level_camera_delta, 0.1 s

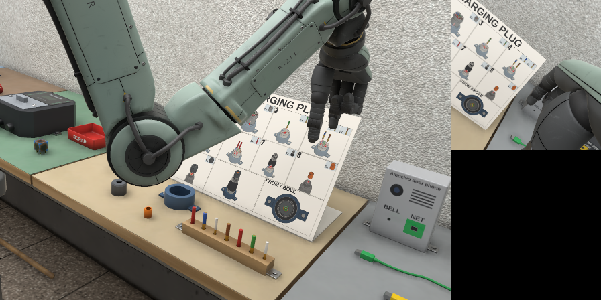R 207 212 727, 0 100 0, 54 0 84, 58, tips 20 4 149, 20 109 150, 8 53 90, -14 49 80. Camera 504, 4 36 93, 99 -12 0

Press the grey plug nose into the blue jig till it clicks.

R458512533500507500497t500503500i500496500m500500500r500499501
